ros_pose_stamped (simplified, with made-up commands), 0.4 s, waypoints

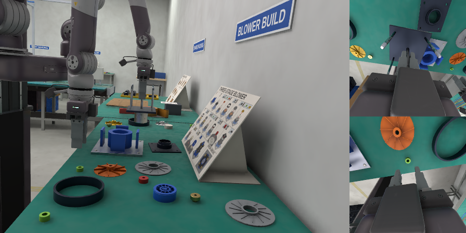R 313 -196 90, -1 0 -100, 29 -96 0, 38. L 366 192 193, 0 0 -100, 30 -95 0, 10. Base. Camera 714 -868 326, -18 97 -18, 97 20 9
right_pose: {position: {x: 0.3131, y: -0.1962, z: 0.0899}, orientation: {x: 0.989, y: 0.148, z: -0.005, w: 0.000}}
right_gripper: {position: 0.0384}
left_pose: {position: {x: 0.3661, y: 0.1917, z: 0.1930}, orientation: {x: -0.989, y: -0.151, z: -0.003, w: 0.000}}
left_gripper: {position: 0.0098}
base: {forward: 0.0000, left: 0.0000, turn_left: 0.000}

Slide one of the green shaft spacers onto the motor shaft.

right_pose: {position: {x: 0.3137, y: -0.1967, z: 0.0846}, orientation: {x: 0.989, y: 0.148, z: -0.005, w: 0.001}}
left_pose: {position: {x: 0.3192, y: 0.0951, z: 0.2069}, orientation: {x: -0.989, y: -0.147, z: 0.000, w: -0.002}}
left_gripper: {position: 0.0002}
